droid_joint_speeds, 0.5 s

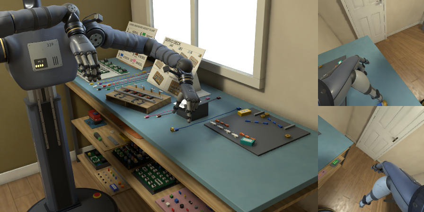R joints 113 8 -86 108 78 -96 99, 434 73 1168, 0 0 -100, 100 0 0, 96, tips 15 -12 123, 21 106 124, 4 106 125, -13 107 122, -28 104 102. L joints -20 69 13 100 91 -48 0, 457 437 907, -2 -38 -93, -100 5 0, 72, tips 15 12 123, 15 -106 124, 6 -43 74, -10 -40 66, -21 -39 60. Torso joints 726. Base. Camera 1581 -333 1544, -79 47 -40, 52 85 -5

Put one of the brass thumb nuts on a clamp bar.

[-0.01, 0.00, -0.01, -0.02, -0.01, 0.01, -0.02, 0.00, 0.000, 0.000, 0.000, 0.000, 0.000, 0.000, 0.000, 0.000, 0.000, 0.000, 0.000, 0.000, 0.000, 0.000, 0.000, 0.05, 0.01, -0.06, -0.02, 0.00, 0.00, 0.00, 0.26, 0.000, 0.000, 0.000, 0.000, 0.000, 0.000, 0.000, 0.000, 0.000, 0.000, 0.000, 0.000, 0.000, 0.000, 0.000, 0.000, -0.153, 0.000, 0.010]
